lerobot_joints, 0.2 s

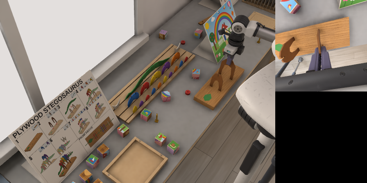R joints 98 99 -78 122 104 -95 10, 563 -232 133, 0 0 -100, 27 -96 0, 4. Torso joints 528. Base. Camera -103 800 1232, 53 -38 -75, -59 -81 -1
{"j1.pos": 98.0, "j2.pos": 99.1, "j3.pos": -77.7, "j4.pos": 121.8, "j5.pos": 104.4, "j6.pos": -95.2, "j7.pos": 10.0, "grip.pos": 3, "t1.pos": 528.5, "forward.pos": 0.0, "left.pos": 0.0, "turn_left.pos": 0.0}

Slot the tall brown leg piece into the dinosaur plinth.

{"j1.pos": 98.0, "j2.pos": 99.0, "j3.pos": -77.8, "j4.pos": 122.0, "j5.pos": 104.4, "j6.pos": -95.2, "j7.pos": 10.3, "grip.pos": 0, "t1.pos": 528.5, "forward.pos": 0.1, "left.pos": 0.0, "turn_left.pos": 0.0}
